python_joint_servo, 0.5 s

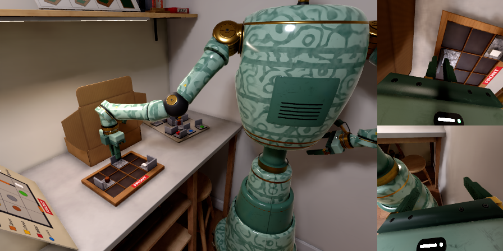R joints -61 31 -4 116 121 -28 51, 112 -198 878, 55 65 -53, 83 -48 27, 110. L joints -36 27 81 62 74 -102 -78, -119 692 874, 0 0 -100, -42 -91 0, 16. Torso joints 463. Base. Camera -834 234 1411, 88 16 -45, 17 -98 -1
right.servo_j([-1.059, 0.539, -0.070, 2.020, 2.114, -0.494, 0.884])
right.gripper.move(0.110)
left.servo_j([-0.626, 0.465, 1.420, 1.089, 1.289, -1.779, -1.364])
left.gripper.move(0.016)
torso.move(0.463)
base.move(0.000, 0.000, 0.000)

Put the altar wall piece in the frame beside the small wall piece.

right.servo_j([-1.060, 0.540, -0.070, 2.021, 2.114, -0.494, 0.885])
left.servo_j([-0.637, 0.367, 1.424, 1.401, 1.449, -2.026, -1.111])
